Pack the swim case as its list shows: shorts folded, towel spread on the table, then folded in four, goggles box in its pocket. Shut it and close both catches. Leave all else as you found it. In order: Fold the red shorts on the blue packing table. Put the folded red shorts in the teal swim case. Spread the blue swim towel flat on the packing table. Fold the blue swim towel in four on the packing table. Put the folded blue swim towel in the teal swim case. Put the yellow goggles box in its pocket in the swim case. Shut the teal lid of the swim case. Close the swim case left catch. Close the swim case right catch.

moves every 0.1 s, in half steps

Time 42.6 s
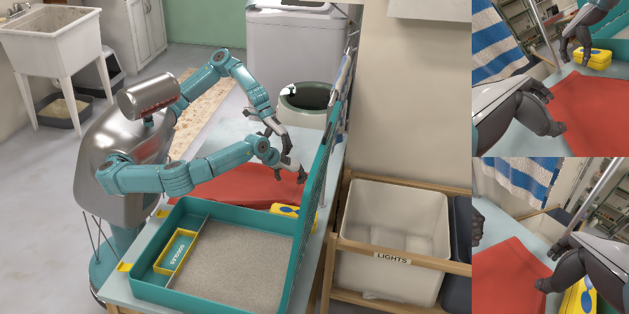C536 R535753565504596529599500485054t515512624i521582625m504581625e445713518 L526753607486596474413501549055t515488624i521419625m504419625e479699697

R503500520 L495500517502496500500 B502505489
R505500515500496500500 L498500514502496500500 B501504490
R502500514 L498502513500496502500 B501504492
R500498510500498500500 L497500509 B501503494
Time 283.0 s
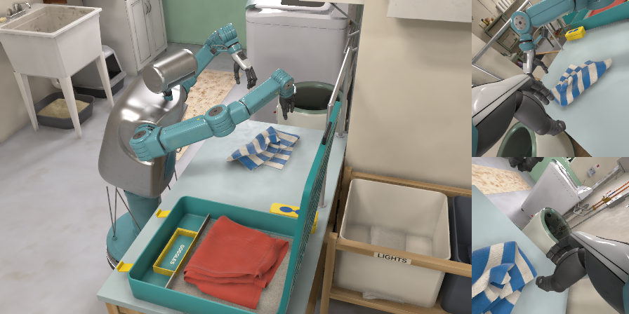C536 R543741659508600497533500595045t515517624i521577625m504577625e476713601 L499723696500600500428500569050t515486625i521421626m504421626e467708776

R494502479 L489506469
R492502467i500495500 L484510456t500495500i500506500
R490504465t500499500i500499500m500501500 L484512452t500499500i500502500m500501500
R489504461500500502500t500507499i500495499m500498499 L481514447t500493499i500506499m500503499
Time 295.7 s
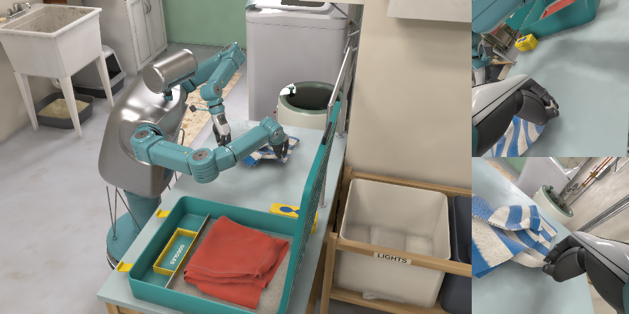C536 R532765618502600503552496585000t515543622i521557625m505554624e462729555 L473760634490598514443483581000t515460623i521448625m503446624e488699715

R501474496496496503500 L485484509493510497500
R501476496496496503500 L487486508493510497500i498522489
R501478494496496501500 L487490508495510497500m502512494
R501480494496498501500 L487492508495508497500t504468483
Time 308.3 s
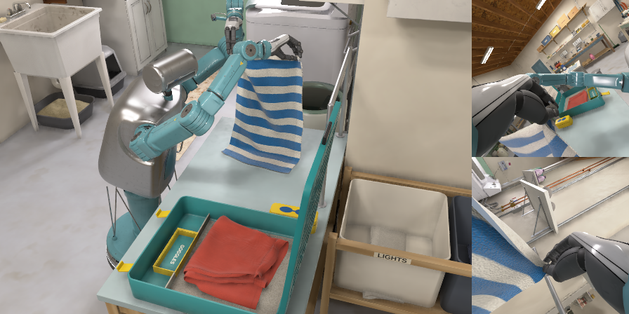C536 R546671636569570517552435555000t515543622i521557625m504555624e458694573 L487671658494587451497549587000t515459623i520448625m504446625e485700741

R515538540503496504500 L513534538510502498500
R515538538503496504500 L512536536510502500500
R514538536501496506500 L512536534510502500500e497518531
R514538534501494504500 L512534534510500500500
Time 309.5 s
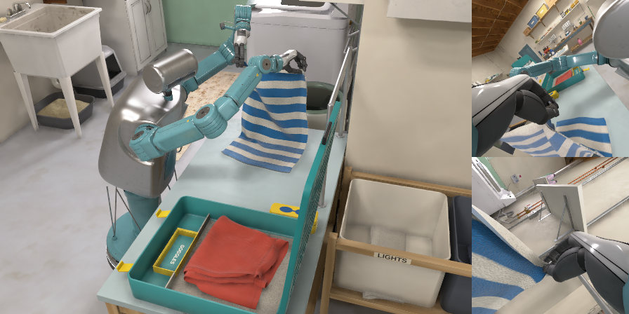C536 R554694659561575526550438561000t515543622i521557625m504554624e468703583 L495694680495595470497530595000t515459623i520448625m504446625e485712757

R512534532503494504500 L510536533510498500500
R512536532501494504500 L512536532510498500500
R514536532501496504500 L511536531510500500500
R514536534501494504500 L511534531510500500500
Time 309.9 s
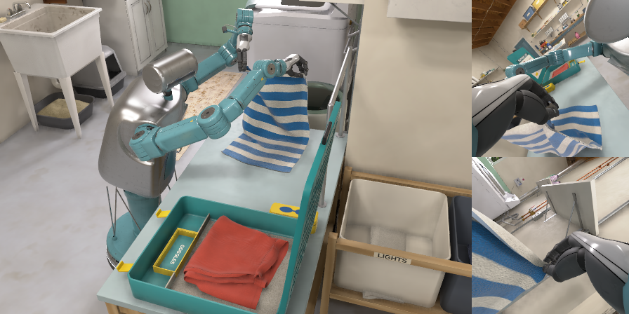C536 R557702666557577529550439562000t515543622i521557625m504554624e471706588 L497702687495597476496524597000t515459623i520448625m504446625e484716761

R514538532501494504500 L510536533510500500500
R513538530501494504500 L512536532510498500500
R512536532501494504500 L512536532510498500500
R512534532500494502500 L511536531510498500500e488514522
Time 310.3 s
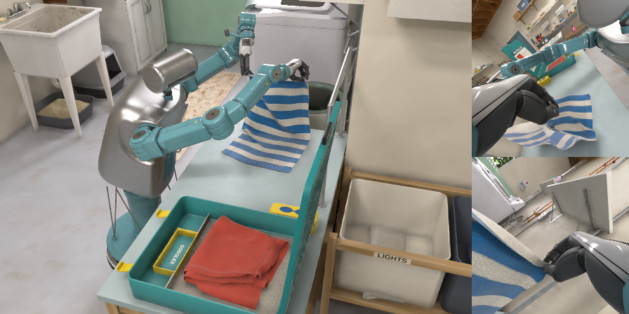C536 R559710673553578532548441564000t515543622i521557625m504554624e475711593 L499709694495598483495517598000t515459623i520448625m504446625e482720766

R511534531500494502500 L509534529510498500500e487510520
R507522519 L505520519e490504514
R503508506 Le497502505
hold
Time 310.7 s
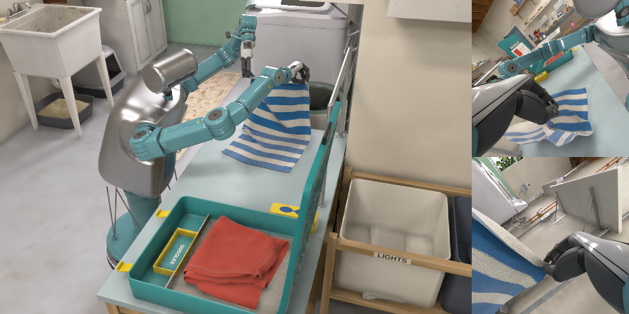C536 R560713676552579534547441565000t515543622i521557625m504554624e476714597 L500713697495599486494514599000t515459623i520448625m504446625e480722769

L500502498
hold
hold
hold
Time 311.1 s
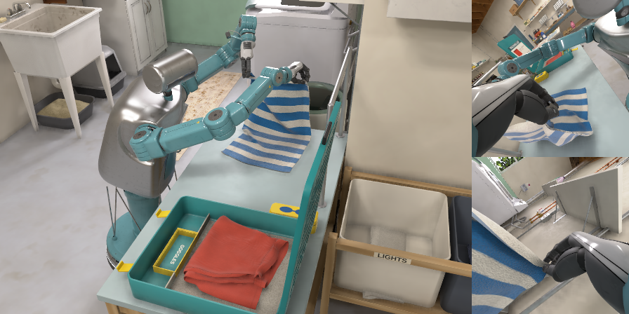C536 R560714676552579534547441565000t515543622i521557625m504554624e476714597 L501713697495599486494514599000t515459623i520448625m504446625e480722769

hold
hold
hold
hold
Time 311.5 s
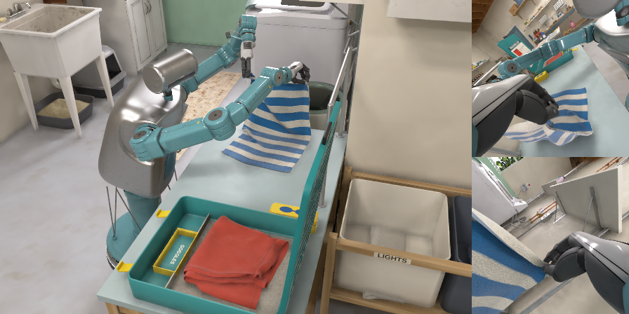C536 R560714676552579534547441565000t515543622i521557625m504554624e476714597 L501713697495599486494514599000t515459623i520448625m504446625e480722769

hold
hold
hold
hold
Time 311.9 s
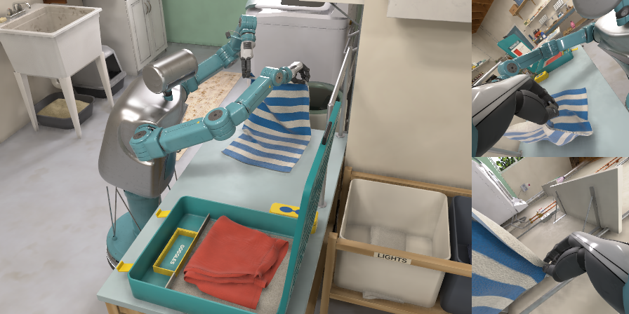C536 R560714676552579534547441565000t515543622i521557625m504554624e476714597 L501713697495599486494514599000t515459623i520448625m504446625e480722769

hold
R499502496 L500500498
R492506477497498505500 L495508485
R486514456493494507500 L489516471502498500500
R485518446492492510500 L488520464502496500500
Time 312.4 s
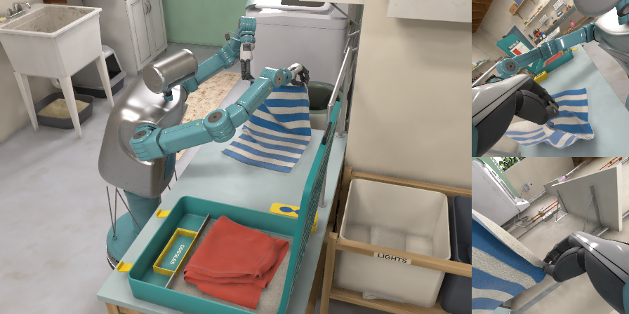C536 R559715672549581533548444567000t515543622i521557625m504554624e476715593 L500715694495599487494513599000t515459623i520448625m504446625e481722768

R483520446490492510500e493504459 L488520464500496500500
R483522448490492510500e491504459 L488524466500496500500
R483522448490492510500e492506463 L486524466
R485526448490492510500 L488526464500496502500
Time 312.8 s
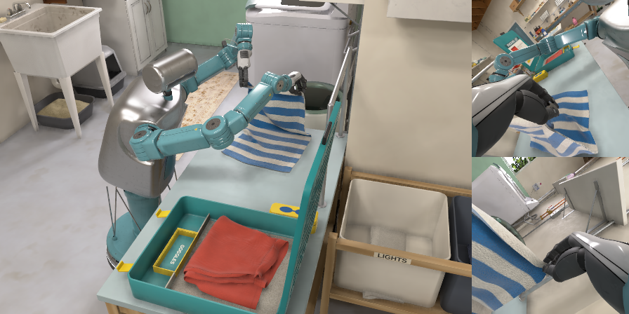C536 R555720660542586529547452574000t515543622i521557625m504554624e474716584 L497720687496599487491513599000t515459623i520448625m504446625e482723767

R484526452490492510500 L488526464500496502500
R484528454490492510500t504529485 L488528466
R486528454490492510500 L488530466500496500500
R486528456490494510500i498476489 L486532466
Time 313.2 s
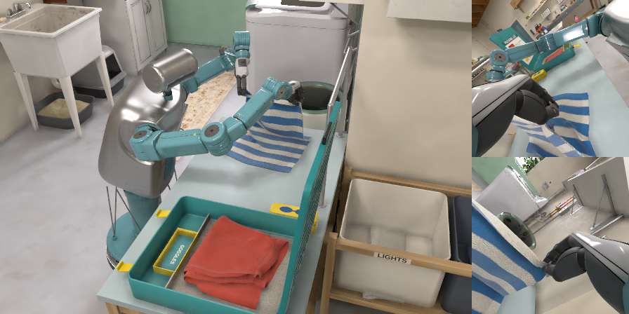C536 R551726650535591525546461580000t515543622i521557625m504554624e473719578 L495726679496599487488512599000t515459623i520448625m504446625e484725764

R484532456488496512500 L486532466500494500500
R484536456488496512500 L486534464500494502500
R487538458490496512500t504530484m501490495 L486538464500494502500
R489538457490498512500i497476488e492504479 L486540464500494500500e507504491
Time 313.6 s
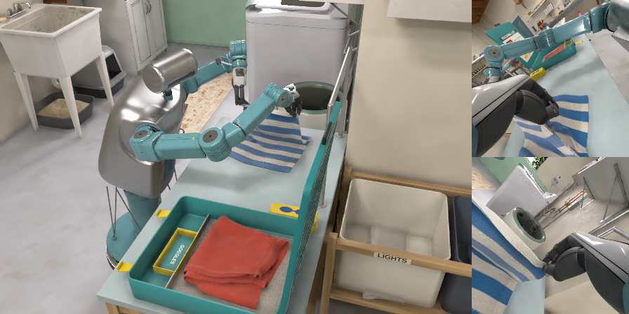C536 R548733641527595518546471584000t516543623i522557626m504554624e472721573 L492733671495599487484512598000t515459623i520448625m504446625e486726762

R487540460488498512500 L486540466500494500500e507502491
R487538462488496510500 L486538466500494500500
R488538466490496512500 L488540468500494502500
R491538469490496512500 L489538471500494502500
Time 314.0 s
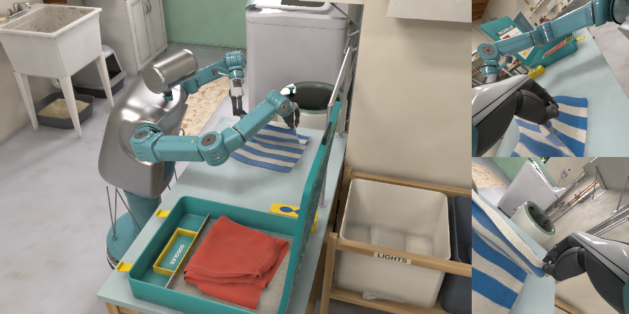C536 R545741633518598511546481587000t516543623i522557626m504554624e471722569 L489742664495599487480512597000t515459623i520448625m504446625e488728759

R491536473490496512500 L490536475
R492534477490498510500 L490534477500494500500
R492532479492500510500 L490532479500494500500
R492532479492500510500 L490530479500494500500
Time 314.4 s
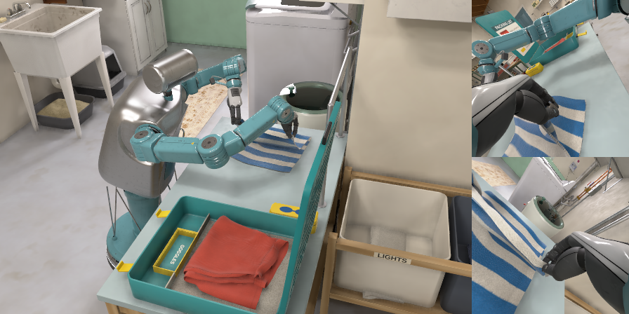C536 R543749627511599505546491588000t516543623i522557626m504554624e470724568 L487749659495599487476511596000t515459623i520448625m504446625e490730756

R495530481493500507500 L493530481500494502500
R495530483493500507500 L495530483500494502500
R495528485493500509500 L493530483500494500500
R496526487492500510500 L493528485500494500500
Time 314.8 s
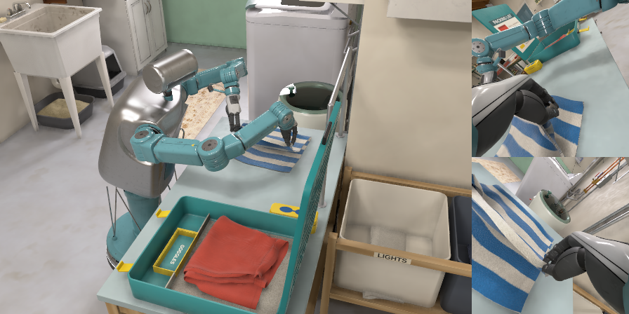C536 R541755623504600500546498589000t516543623i522557626m504554624e471726568 L485755655495599487472511595000t515459623i520448625m504446625e492732753

R496526489491500508500e501498504 L494526487500494500500
R496526490493500507500e503498504 L494526489500494500500
R497522492493500507500 L494524491500494502500
R499514496 L499514494
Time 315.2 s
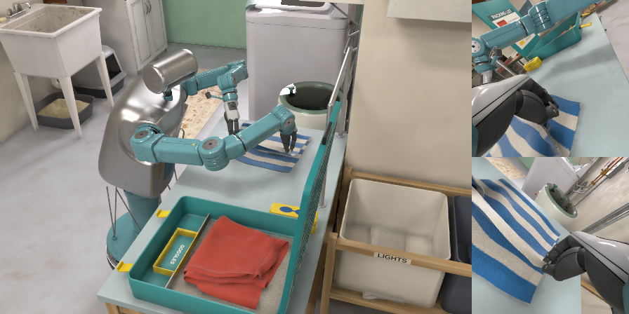C536 R540761621499600494546506589000t516543623i522557626m504554624e471727569 L484761652495599487468511594000t515459623i520448625m504446625e493734751

R500504498498500502500
hold
hold
hold
hold
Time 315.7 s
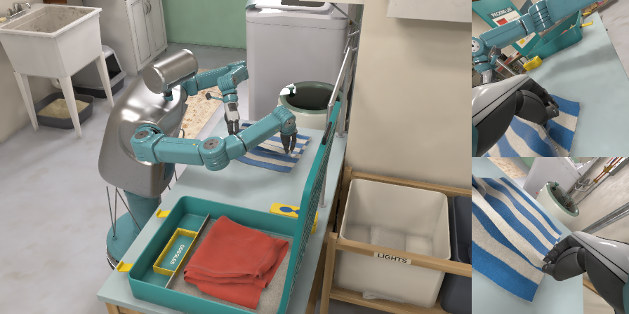C536 R540761621498600494546507589000t516543623i522557626m504554624e471727569 L484761652495599487468511594000t515459623i521448625m504446625e493734751

R502502500498500500500 L500502500500494500500
R502504498496500501500 L499506496500486502500
R499506496496500501500 L497508494498480502500
R499508494494500503500 L497508494499478504500e503494493
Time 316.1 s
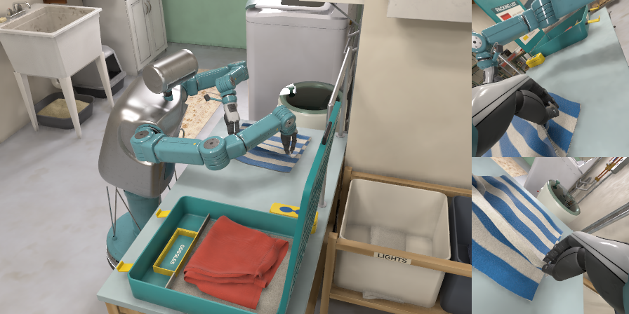C536 R540762620497600492546509588000t516543623i522557626m504554624e471727569 L484762651495599486460511591000t515459623i521448625m504446625e493734750

R499510494492500503500 L497508494497474505500e502492489
R501510494492500503500m501490495 L497510492497472505500e505496485
R501510492492500501500 L494512491497470505500e506496479
R501512492492500501500 L494512491497470505500
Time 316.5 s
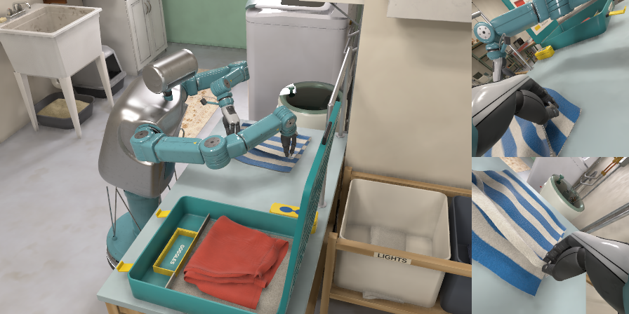C536 R540764619495599486546514588000t516543623i522557626m505554624e472726571 L483764650495598483442511581000t515459623i520448625m504446625e494733747

R499510492492500503500 L494512491497468505500
R501512492492500503500 L494512491497468507500
R501512492492498501500 L497512492497468507500
R501510494492498501500 L495512493497470505500
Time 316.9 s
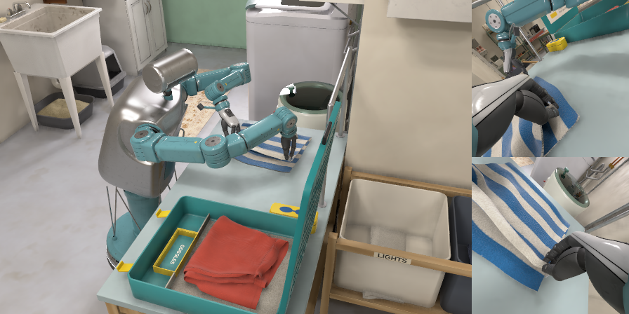C536 R539766617493598481545520587000t516543623i523557626m505554624e472726572 L483766648496598479425511565000t515459623i520448625m504445625e496733741

R501510494492500503500 L495512493499474504500
R501508492 L495510495499476504500
R501508492494500501500 L495508495499478504500
R501506494 L495506497499482504500
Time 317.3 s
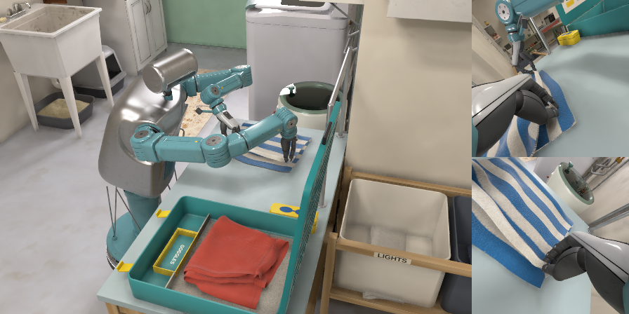C536 R539768616492597477544524586000t516543623i523557626m505554624e473726573 L482768646497597476414510551000t515459623i520448625m504445625e497733734

L496506499
hold
hold
hold
R501502492496500501500 L497504496500498502500
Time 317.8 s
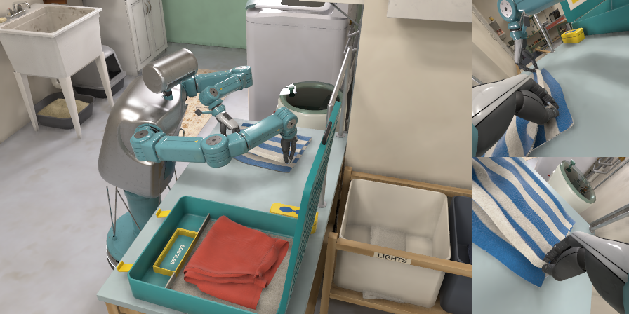C536 R539769616491597476544525586000t516543623i523557626m505554624e473726573 L482769645497597476412509547000t515459623i520448625m504445626e498733733

R498504488494500501500 L496508490498498502500
R498504488494502501500 L494508489496498503500
R498504490496502501500 L494506491496500503500
R499502492t502519490i497484493m499496497 L495504493t503479490i499514493m501507496
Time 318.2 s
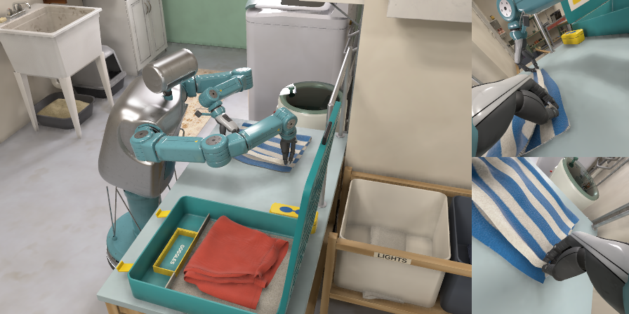C536 R538770614490596473544529585000t516543623i523556626m505554624e473726573 L481770643496596473412510546000t515459623i520448625m504445626e498734731

R499500492498500500500t500498499i498500498m499507500 L495502495t501500498i500496499m500495499
R501500492t499483502i499511500m499514501 L495500497t501515501i501483501m500487500
Rt500480502i500513500m500516502 L496500499t501518502i502482501m500487500
R499500496t500480502i500513500m500512501 L495500497t501518501i502484500m500488500
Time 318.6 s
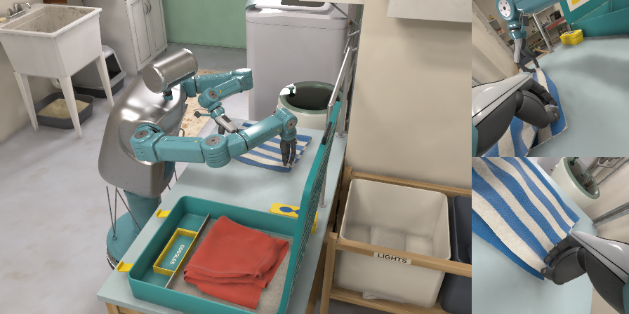C536 R538770613490595472544530585019t515532624i521565625m504566625e473726572 L481770642496596473412509546019t515469624i521435626m504434625e498735730

R499500496t500492500i500506500m500504500 L495500495t500508501i501494500m500496500
R499500494i500501500 L493500495t500502500i500499500e501492492
R499500492t500502500 L491500495t500499500i500502500
R498500488 L488500492m500501500
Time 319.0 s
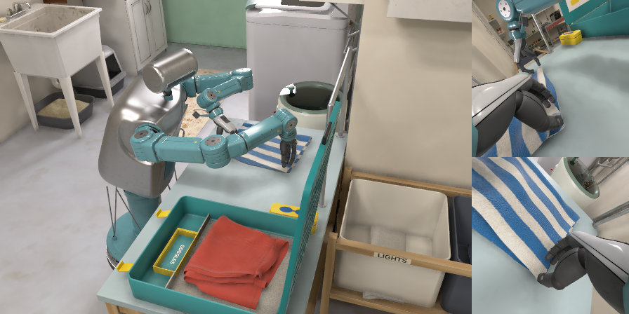C536 R538770612490595472544530585032t515523624i521570625m504570625e472726571 L479770641496596473412509546032t515477624i521430625m504430625e498733728

R500500486i500499500 L486500490i500501500
R500500486 L486498490
R498498486 L486498492
R498498486 L489498494
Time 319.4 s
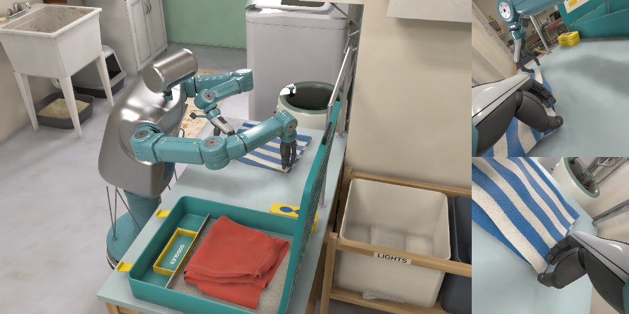C536 R537769609490595472544530585030t515524625i521569625m504570625e471726570 L476770639496596473412509546031t515476624i521431625m504430625e498733724

R500496488 L493498497
R499492492504504497500 L498492498502500500500
R499486494505510495500 L500486498504500499500
R497476492507512495500 L502476498506500497500
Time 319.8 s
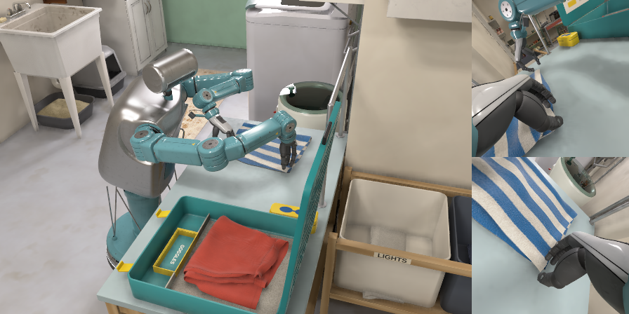C536 R537768607491596474548527584030t515525625i521569625m504570625e470726567 L475768639496597474412509546031t515476624i521431625m504430625e498731722

R495468495507512495500 L506470499508500497500
R495462495507512495500 L508462501508500499500
R495456497507512495500e485478484 L510454498508500499500
R493448497507510495500e485474486 L512448500506500497500
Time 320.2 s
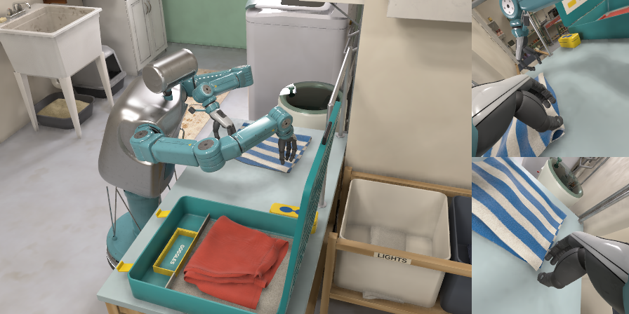C536 R536760606493598480556521580030t515525625i521569625m504570625e467723563 L477760639498598480412508547031t515476624i521431625m504430625e498725720

R493450497505510495500e486474490 L512450500506500497500
R496468499504506497500e493486495 L508468501
L502488500
hold
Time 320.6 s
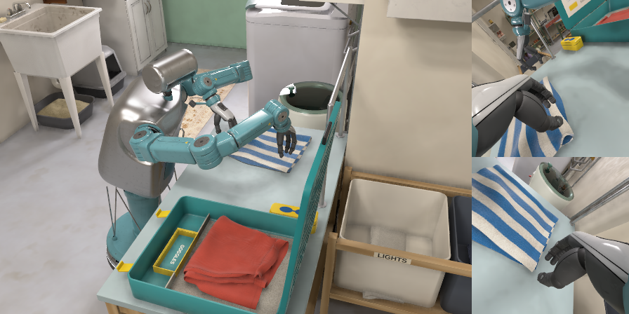C536 R535753606494598483560517578030t515525625i521569625m504570625e465720562 L479753639499598482412508547031t515476624i521431625m504430625e497721720

hold
hold
R500500502502506500500t500494500i500505500m500505500 L515498504502500500500t500506500i500494500m500494500
R500500502504512497500t500490500i500510500m500510500 L530494507t500510500i500490500m500490500
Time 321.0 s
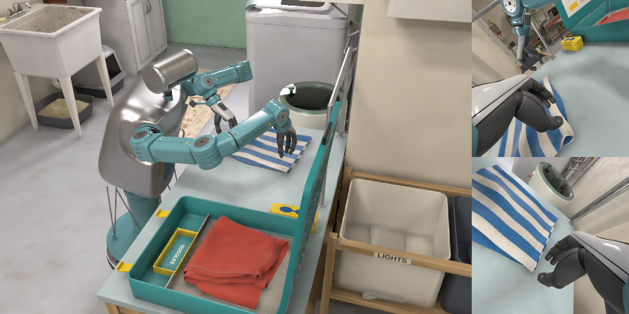C536 R536753606494598484561517578031t515524625i521570625m504570625e465720562 L480753639499598483412508547032t515477624i521430625m504430625e497721721

R500500502504516497500 L539492512504502499500t500509500e499498529
R500500502504518497500 L542490511
R501502504504520497500 L547490512504502501500
R503502504505522495500 L553492515
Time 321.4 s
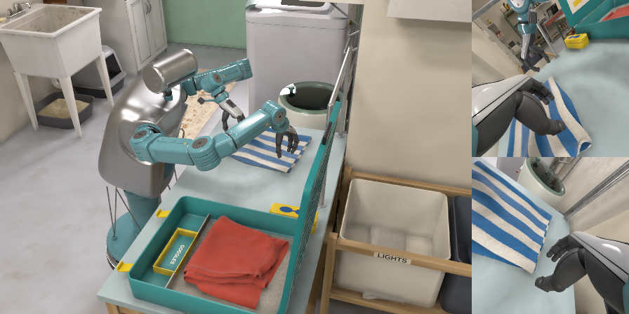C536 R536753606494599487571513569049t515515625i521579625m504580625e464720559 L488751642499599485413506548050t515485624i521421625m504421625e497721727

R503500504505524495500 L558492516504502499500
R501500504507524495500 L560494516504502499500
R501500504507526495500 L564494515506502499500
R501502504507528495500 L566496517506502501500
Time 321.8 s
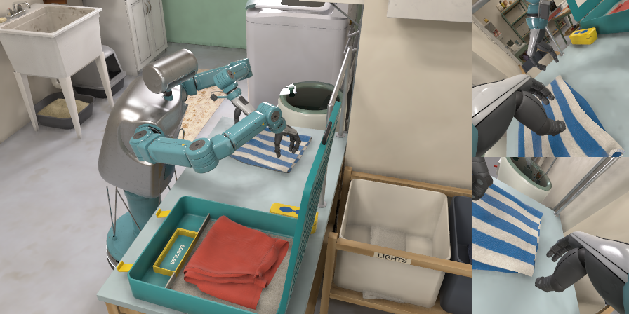C536 R536754607496600492583508556050t515515625i521579625m504580625e461720557 L501750645498599489413504550050t515486624i521421625m504421625e496723732

R503502506507528495500 L568498519506502501500
R501502506507528495500 L570498518504502499500e497502517
R501502506507530495500 L572500518504502499500
R501502506505530495500 L570500518506502499500
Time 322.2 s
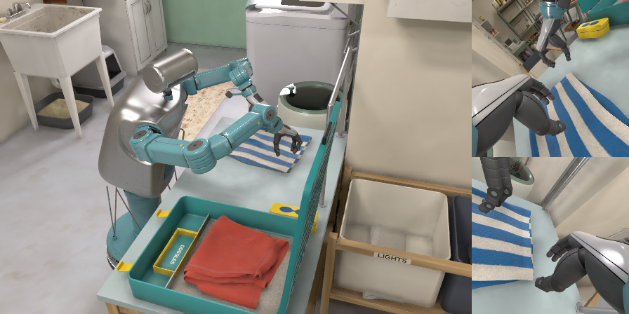C536 R536754609499600498593502537050t515515625i521579625m504580625e460719555 L516749649498600493414502551050t515486624i521421625m504421625e496724736

R503506506504530499500e499486504 L572504518506502501500
R503506508502532502500 L572508518504500501500
R503506508501532504500 L570512518504500501500
R503510508501530504500 L568514517504502501500
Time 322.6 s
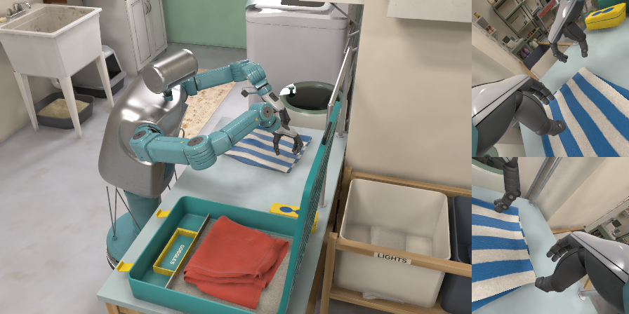C536 R537755610498600500599502515050t515515625i521579625m504580625e461716557 L531751653496600497415498552050t515486624i521421625m504421625e497726735

R503512508501530504500 L568518517506502501500
R503514508499528504500 L566520515504502501500
R503514508499528504500 L561522514504502501500
R503516508501526504500 L559522514504500501500e502502486
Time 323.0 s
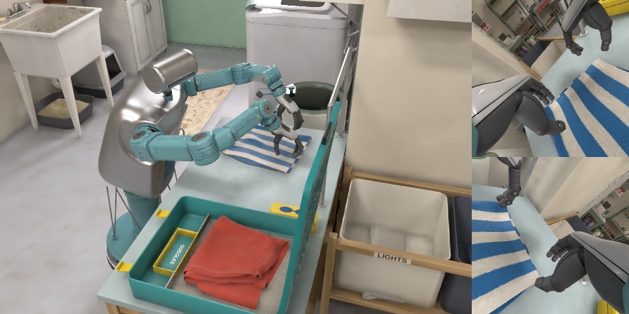C536 R538758612495600501600505494050t515515625i521579625m504580625e463715561 L545755657494600500416495554050t515486624i521421625m504421625e497729732

R503514506501524504500 L557524512504500499500
R503514506501524504500 L553522513504502499500
R503514506498522502500 L547524512504502501500
R503514506498520502500 L542520509
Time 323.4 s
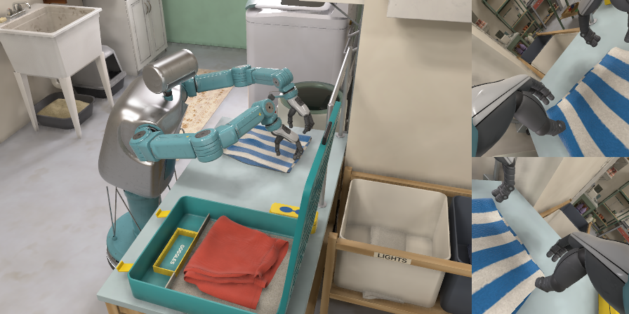C536 R538761613493600502597507477050t515515625i521579625m504580625e466715565 L556760660493600503416492554050t515486624i521421625m504421625e498730728

R503512506500516502500 L538518508502500500500
R503510504500514502500 L532516507502500500500
R500506502 L519510505502500500500
hold
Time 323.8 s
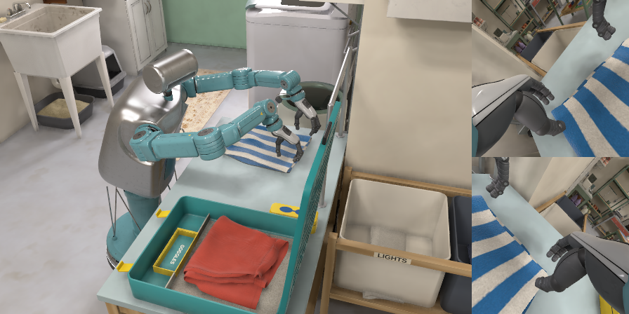C536 R539763614492600503594508467050t515515625i521579625m504580625e468715568 L562763661493600505416491554050t515486624i521421625m504421625e498731724

hold
hold
hold
R500508500e498498498 L500508498
